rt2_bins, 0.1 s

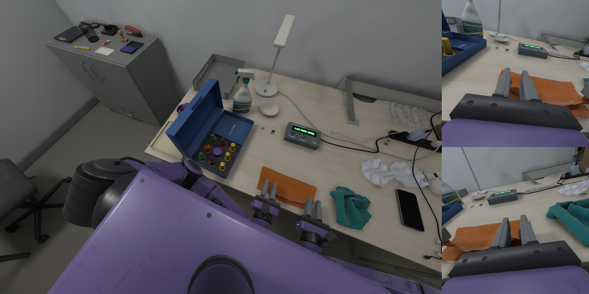R 340 -279 65, 99 3 -12, 3 -100 0, 24. L 337 -100 65, 99 3 -12, 3 -100 0, 24. Base. Head 25 62. Camera 108 27 697, 43 20 -88, 42 -91 0

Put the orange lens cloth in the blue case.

0 132 125 133 127 135 128 191 131 127 133 128 137 128 191 128 128 128 128 128
